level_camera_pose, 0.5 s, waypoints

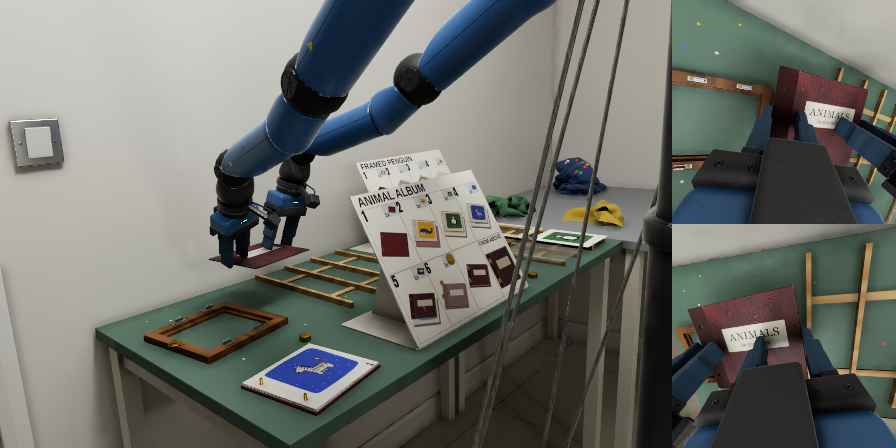R -153 307 1244, -30 95 4, 61 16 78, 52. L -235 306 1140, -16 89 42, 60 -25 76, 34. Base. Camera 433, -1 21 98, 100 5 0
R462577561470595504561516578052 L441576535484589542560475576034 B500500500

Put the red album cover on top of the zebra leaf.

R461577560469595503561517578050 L442576536484589543560474576033 B486517512
